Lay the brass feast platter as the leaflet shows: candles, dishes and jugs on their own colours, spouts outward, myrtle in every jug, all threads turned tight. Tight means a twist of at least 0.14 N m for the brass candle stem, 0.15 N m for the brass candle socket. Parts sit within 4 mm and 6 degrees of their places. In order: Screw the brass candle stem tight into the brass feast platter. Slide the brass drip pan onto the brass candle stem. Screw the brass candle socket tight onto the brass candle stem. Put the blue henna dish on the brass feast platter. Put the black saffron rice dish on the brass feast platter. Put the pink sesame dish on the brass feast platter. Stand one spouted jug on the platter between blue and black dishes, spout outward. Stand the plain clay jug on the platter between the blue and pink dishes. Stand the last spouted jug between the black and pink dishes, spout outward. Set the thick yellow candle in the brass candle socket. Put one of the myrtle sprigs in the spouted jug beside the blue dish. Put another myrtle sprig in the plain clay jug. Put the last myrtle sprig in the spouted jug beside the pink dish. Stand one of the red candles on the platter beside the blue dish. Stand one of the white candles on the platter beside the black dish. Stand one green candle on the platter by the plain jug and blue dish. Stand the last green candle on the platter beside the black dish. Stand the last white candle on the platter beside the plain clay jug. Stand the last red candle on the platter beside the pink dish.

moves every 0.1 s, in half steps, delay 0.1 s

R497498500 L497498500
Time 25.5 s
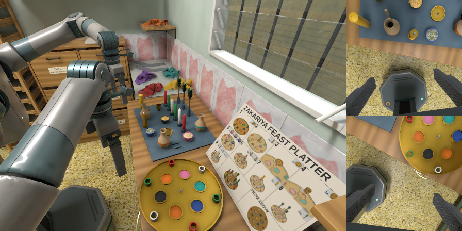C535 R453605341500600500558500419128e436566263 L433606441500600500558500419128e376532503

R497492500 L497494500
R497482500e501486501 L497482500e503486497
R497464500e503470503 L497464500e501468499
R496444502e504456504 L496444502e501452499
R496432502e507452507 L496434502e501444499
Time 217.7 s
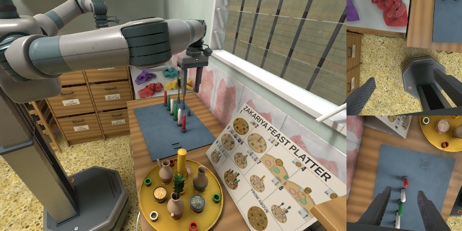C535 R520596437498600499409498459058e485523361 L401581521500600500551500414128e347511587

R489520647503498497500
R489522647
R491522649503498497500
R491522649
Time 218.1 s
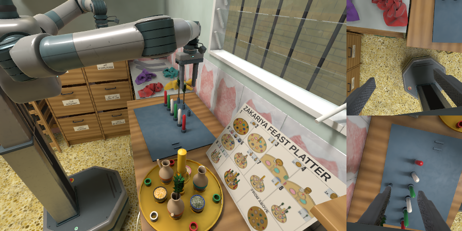C535 R519600461499600499409498459058e488525382 L401581521500600500551500414128e347511587

R491522646
R492520633501498499500e484518642
R491516616501496496500
R495512592
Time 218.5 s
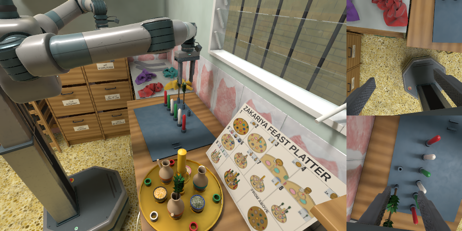C535 R518604483499600499409499458058e486527404 L401581522500600500551500414128e347511587

R495510569
R497506547501498499500
R498502528
R498500514
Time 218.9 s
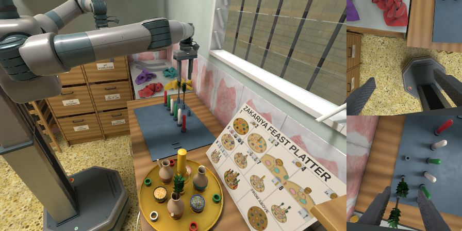C535 R517605493500600499410500456058e484529415 L401581522500600500551500414128e347511587

hold
hold
hold
R500498497
hold
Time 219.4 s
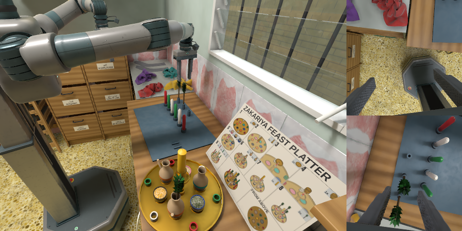C535 R517605494500600500410500456058e483529416 L401581522500600500551500414128e347511587

R500506497
R500520494
R500540494
R500560494
R500572494
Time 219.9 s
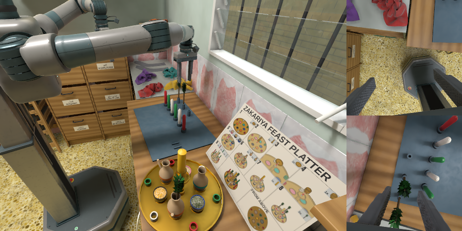C535 R518609494500600500410500456058e484531415 L401581522500600500551500414128e347511587

R498574496
R497564497
R497546497
R499528499
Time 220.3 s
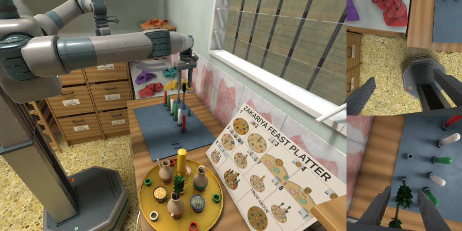C535 R518621493500600500410500456058e484538416 L401581522500600500551500414128e347511587

R500514497
R499506499
R497502497
R497500497
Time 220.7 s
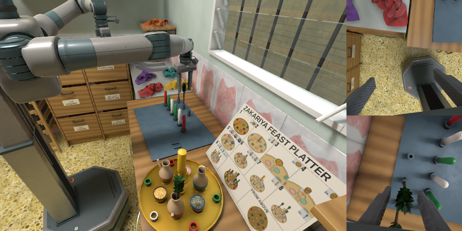C535 R518624494500600500410500456058e484539416 L401581522500600500551500414128e347511587

R497500497500500500469
hold
hold
hold
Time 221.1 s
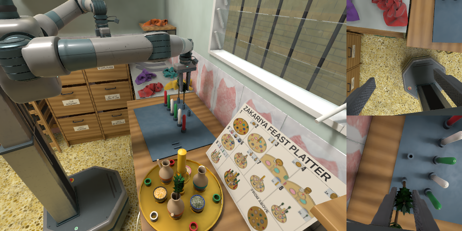C535 R518624493500600500410500456033e484540416 L401581522500600500551500414128e347511587

hold
R497498497500500500493
R498498496500500500504
hold
R500498497
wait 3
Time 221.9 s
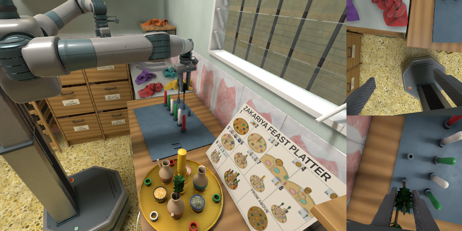C535 R518624493500600500410500456033e484540416 L401581522500600500551500414128e347511587

hold
hold
R498498496
R498498493
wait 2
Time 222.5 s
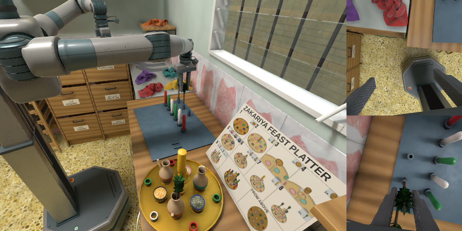C535 R518624493500600500410500456033e484540416 L401581522500600500551500414128e347511587

hold
hold
R500488497
R498472496
R500446497
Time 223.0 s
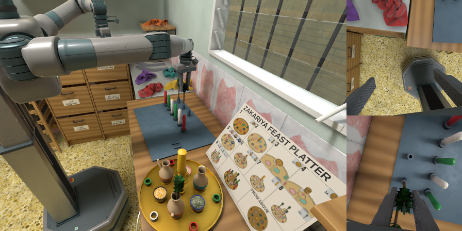C535 R518623493500600500410500456033e484539416 L401581522500600500551500414128e347511587

R498420496
R498392487
R498374473
R502370446
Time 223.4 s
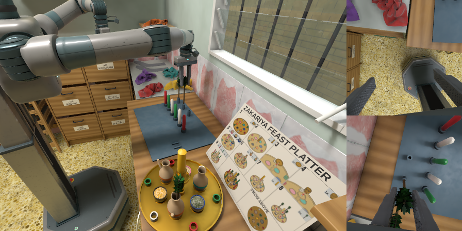C535 R518611492500600500410500456033e484534415 L401581522500600500551500414128e347511587

R502382416e508432422
R506408387e512444395
R507434365e513460379
R506460354e510478368
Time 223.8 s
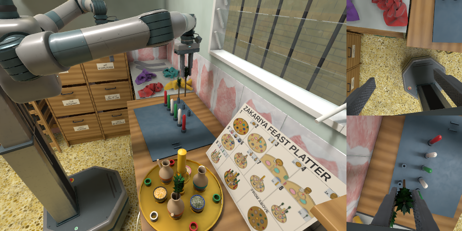C535 R519592477501600500410501456033e486521397 L401581522500600500551500414128e347511587

R506480348e505492364
R506492346e500500361
R506498346e494508364
R506498346e487510366
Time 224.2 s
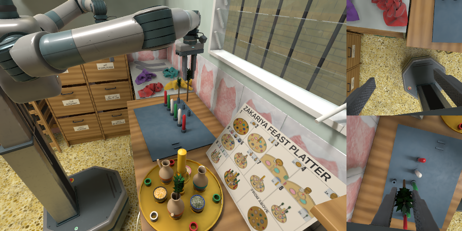C535 R520590453501600500410501456033e486519374 L401581521500600500551500414128e347511587

R506498346e480510370
R506498346e474512373
R506500346e469516376
R506500346e463518379
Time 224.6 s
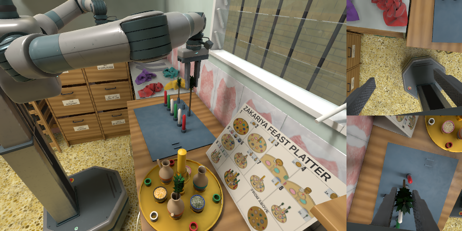C535 R522590429500600500410501456033e482521352 L401581521500600500551500414128e347511587

R506500346e459518386
R506500346e455518391
R508498347
R506498348
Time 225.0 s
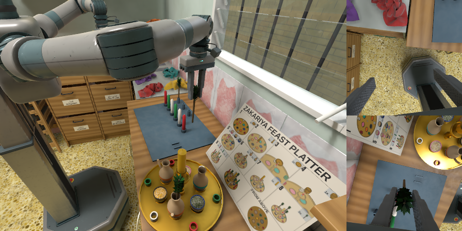C535 R523590407500600500410500456033e477523338 L401581521500600500551500414128e347511587

R506500348
R505500347
R505498347
R505498347
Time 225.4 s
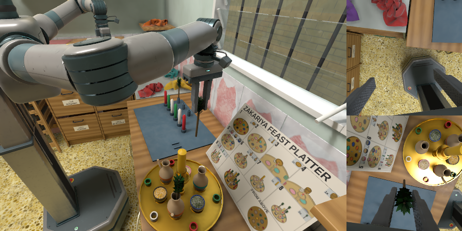C535 R525590380500600500410500456033e466529318 L401581521500600500551500414128e347511587

R505498350
R507504363
R504508380
R502516408
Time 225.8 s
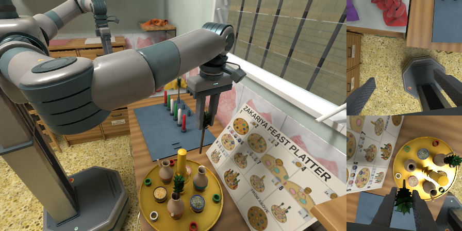C535 R526591360500600500410500456033e459532310 L401581521500600500551500414128e347511587

R500522434
R499522460
R500518480
R498510493
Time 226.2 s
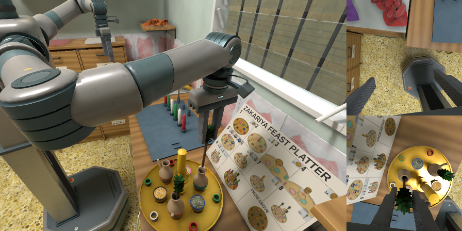C535 R526594349500600500410500456033e454535305 L401581521500600500551500414128e347511587

hold
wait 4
R496496502
R496496504
hold
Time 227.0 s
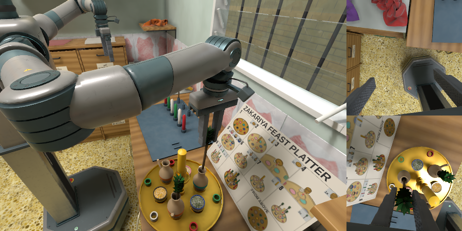C535 R526595349500600500410500456033e454536304 L401581521500600500551500414128e347511587

hold
hold
hold
R496500502
R494502503
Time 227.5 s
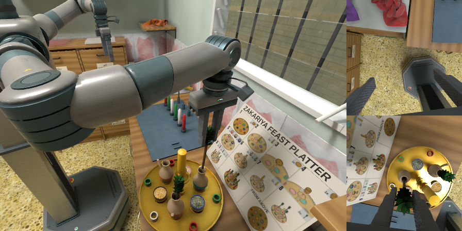C535 R526595349500600500410500456033e454536304 L401581521500600500551500414128e347511587

R494504503499500499500
R496506504
R496512504
R494520503
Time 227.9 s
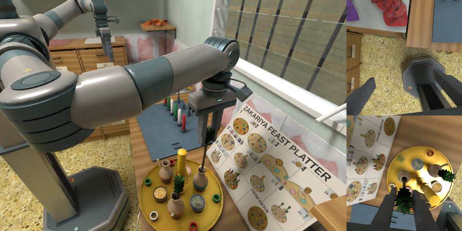C535 R526596349500600499410500456033e454536304 L401581521500600500551500414128e347511587

R496536502
R496550502e500500503
R497566500
R497576500
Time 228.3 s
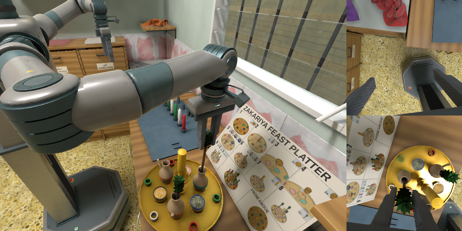C535 R526603350500600499410500456033e454537304 L401581521500600500551500414128e347511587

R494584500501500496500
R491586497
R489572497503500494500
R490554496503500494500
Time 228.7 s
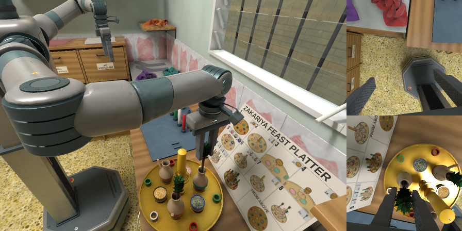C535 R525616349501600499410501456033e453539303 L401581521500600500551500414128e347511587

R491536497503500494500
R493522499
hold
hold
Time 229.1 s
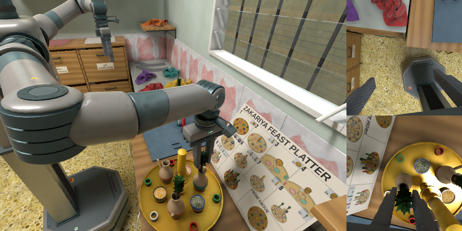C535 R525623349504600500410504456033e452540302 L401581521500600500551500414128e347511587

hold
hold
R499498501500500500525
hold
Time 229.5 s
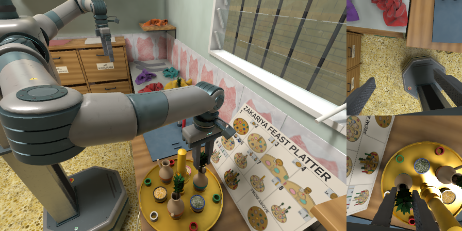C535 R524623349504600500410504456047e452540302 L401581521500600500551500414128e347511587

hold
hold
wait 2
R497480500
R497464500
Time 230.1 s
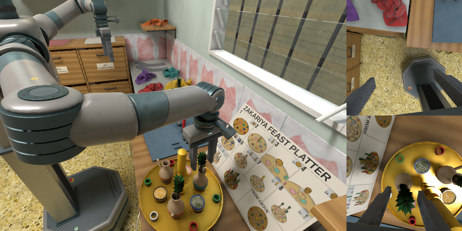C535 R525623349504600500410504456058e452540302 L401581521500600500551500414128e347511587

R497436500
R496414502
R496388504
R497368509
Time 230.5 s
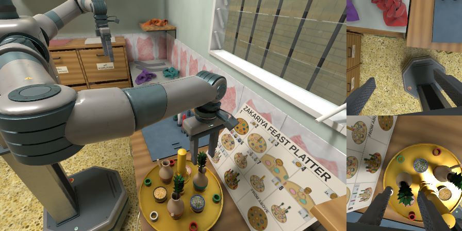C535 R525611349504600501410504456058e451539301 L401581521500600500551500414128e347511587

R501360523
R504360540500498500500
R510376568e546452547
R516398593500496500500
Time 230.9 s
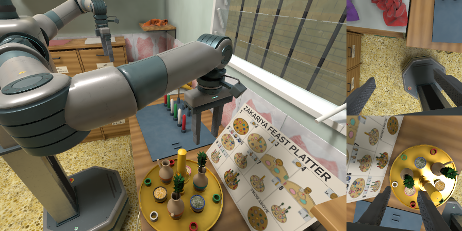C535 R526590354504600501410504456058e454535304 L401581521500600500551500414128e347511587

R521432617
R523462632499496501500
R520488644
R518504647500496500500
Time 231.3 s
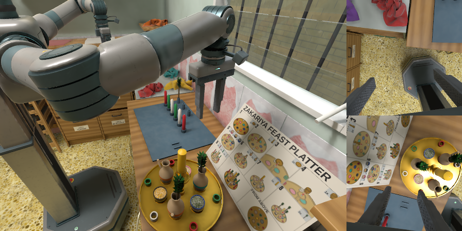C535 R530582374504600501411504454058e464527317 L401581521500600500551500414128e347511587

R508514648e562476595
R502518648501496499500e556478595
R494518649500496500500e553478601
R489516650500494500500
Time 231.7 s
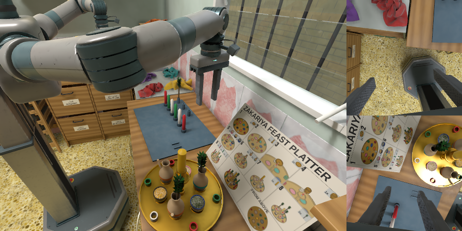C535 R531584397504600500412503452058e474523332 L401581521500600500551500414128e347511587

R485516649
R481518648500496500500
R477518646501496501500
R474518646
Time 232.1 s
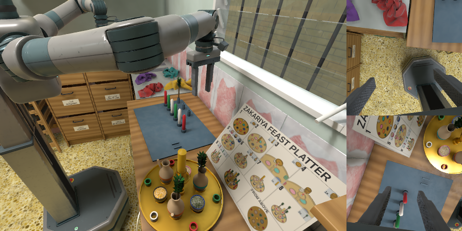C535 R529587420503600500413502450058e481522348 L401581521500600500551500414128e347511587

R471518646501496501500e533496622
R468518646e527498622
R468518646500496500500e521498628
R467518645500496500500e516502628
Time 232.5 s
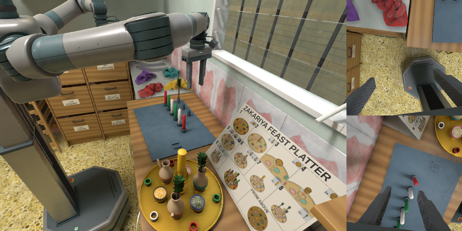C535 R525591444502600500414502449058e486521367 L401581521500600500551500414128e347511587

R467518645500494500500
R465518644
R465518644501496501500
R464516642503496500500
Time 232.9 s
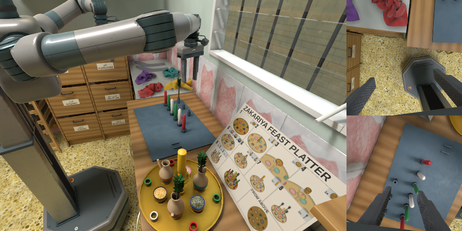C535 R520594467501600499415501447058e487522388 L401581521500600500551500414128e347511587

R464518642501496501500
R464518642
R465518644500496500500
R465520641
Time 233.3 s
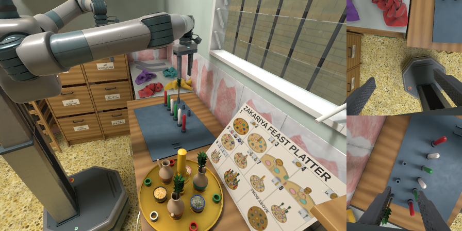C535 R515597490500600499416500445058e484525410 L401581521500600500551500414128e347511587

R468520629501494499500
R470524610
R478528581503496500500
R486530556503496500500
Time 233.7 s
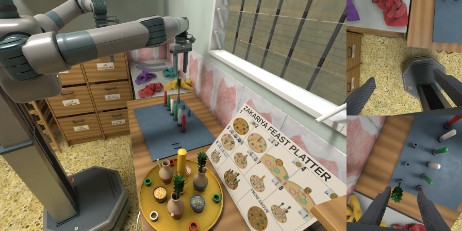C535 R511601509500600499418499443058e478529430 L401581522500600500551500414128e347511587

R492528531
R496520516501496499500
R499512504
hold
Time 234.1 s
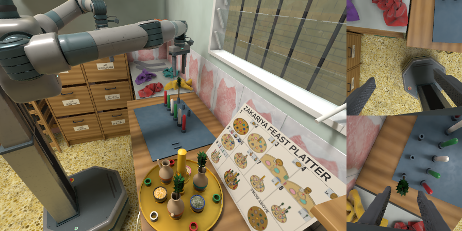C535 R510605514500600500419500442058e476532435 L401581522500600500551500414128e347511587

hold
hold
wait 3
R498498493
R500498492
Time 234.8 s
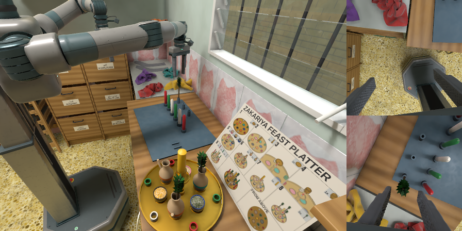C535 R510605514500600500419500441058e476532435 L401581522500600500551500414128e347511587

R500498492
hold
hold
hold
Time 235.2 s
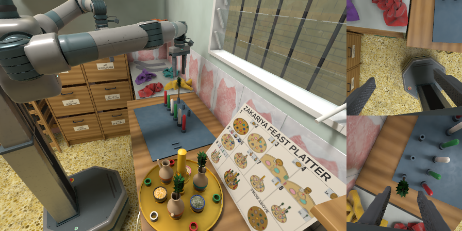C535 R510605513500600500419500441058e476532434 L401581522500600500551500414128e347511587

R497512497
R497528497
R497552497
R497568497
R498574496
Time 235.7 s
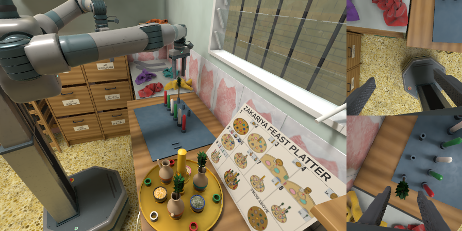C535 R510612513500600500419500441058e476536435 L401581522500600500551500414128e347511587

R498570496
R498554496
R498538496
R497522497
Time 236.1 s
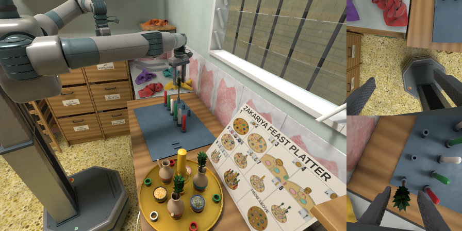C535 R510622513500600500419500441058e476542435 L401581522500600500551500414128e347511587

hold
R498504496
hold
R498498496500500500469
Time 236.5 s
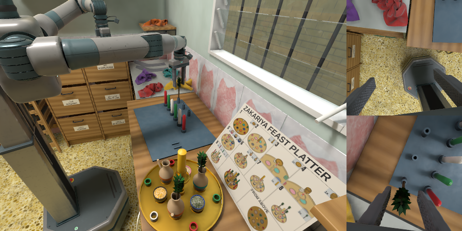C535 R510624513500600500419500441058e476543435 L401581522500600500551500414128e347511587

R498498496
hold
hold
hold
R498498496500500500495
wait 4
R497486497
R497472497
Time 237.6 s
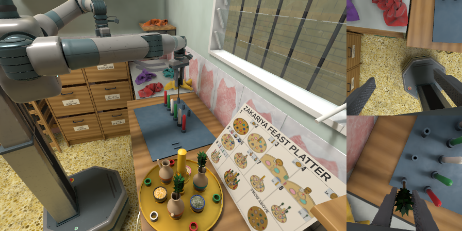C535 R510624513500600500419500441032e476543435 L401581522500600500551500414128e347511587

R499446499
R498422496e496452504
R498392487e501438493
R495372470e508422474
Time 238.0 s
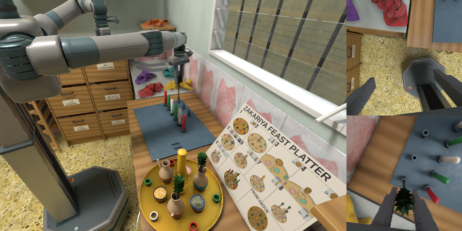C535 R510616513500600500419500441032e476536434 L401581522500600500551500414128e347511587

R493370444e520422442
R490382415
R487408386
R484434366
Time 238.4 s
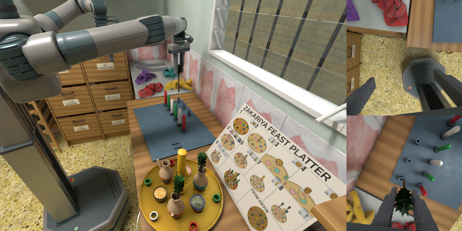C535 R509596505501600500419501441032e481523421 L401581522500600500551500414128e347511587

R482460353
R481478349
R481490346
R479496345
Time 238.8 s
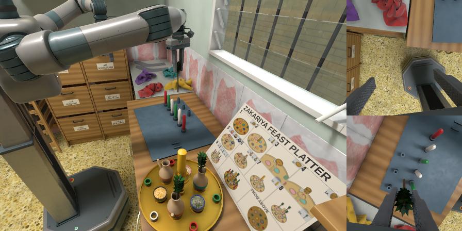C535 R507590483501600500419501441032e486519396 L401581521500600500551500414128e347511587

R481500343
R481502343
R481502343e490506355
R482500345e481506358
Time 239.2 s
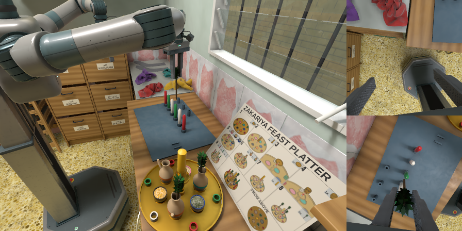C535 R504589462501600500419501441032e486519378 L401581521500600500551500414128e347511587

R481500346e473508355
R481500346e467514361
R481500346e460520362
R481502346e452522363
